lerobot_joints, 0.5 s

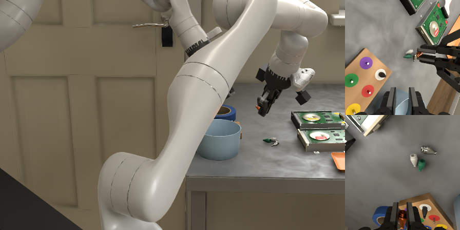R joints 17 59 5 44 -31 65 -81, 746 -17 97, 13 45 -88, -96 -18 -23, 10. L joints -2 46 -17 72 -29 50 5, 688 84 138, 18 -59 -79, 1 -80 60, 17. Camera -395 -948 633, 61 71 -36, 75 -66 -1
{"right_j1.pos": 16.6, "right_j2.pos": 59.1, "right_j3.pos": 4.6, "right_j4.pos": 43.8, "right_j5.pos": -30.7, "right_j6.pos": 65.0, "right_j7.pos": -81.1, "right_grip.pos": 12, "left_j1.pos": -2.3, "left_j2.pos": 46.2, "left_j3.pos": -16.8, "left_j4.pos": 71.8, "left_j5.pos": -29.5, "left_j6.pos": 50.0, "left_j7.pos": 4.8, "left_grip.pos": 20}

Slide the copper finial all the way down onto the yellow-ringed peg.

{"right_j1.pos": 8.7, "right_j2.pos": 58.4, "right_j3.pos": -4.0, "right_j4.pos": 52.6, "right_j5.pos": -42.0, "right_j6.pos": 65.3, "right_j7.pos": -79.7, "right_grip.pos": 8, "left_j1.pos": 0.9, "left_j2.pos": 47.1, "left_j3.pos": -15.8, "left_j4.pos": 67.9, "left_j5.pos": -28.7, "left_j6.pos": 51.3, "left_j7.pos": 1.3, "left_grip.pos": 20}
